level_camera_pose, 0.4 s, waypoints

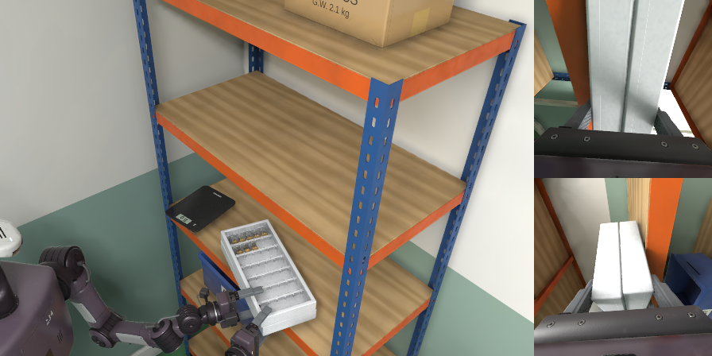R 11 1178 882, 55 0 84, 0 100 0, 82. L -13 1178 955, 94 0 33, 0 -100 0, 82. Camera 2170, 1 60 80, 100 -1 0
R503794471555500584500600500082 L497795489594500533500400500082

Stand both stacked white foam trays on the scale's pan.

R502784472555500584500600500076 L496784490594500533500400500075
